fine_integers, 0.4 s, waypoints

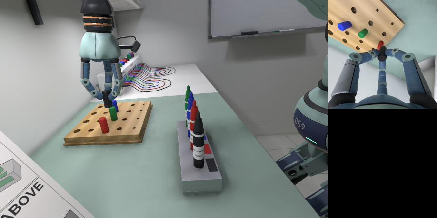R 651 90 141, 13 -2 -99, -8 100 -3, 16, tips 0 -16 147, 14 8 146, -13 8 146. Base. Camera 475 514 277, 6 -91 -41, -100 -3 -9
65112,8955,14142,-1261,30130,-378,1604,0,-1620,14657,1438,813,14642,-1313,792,14595,0,0,0

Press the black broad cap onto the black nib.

54035,17563,18330,4686,30096,-614,136,0,-784,14299,308,178,14089,-239,160,14106,10,-1,-1
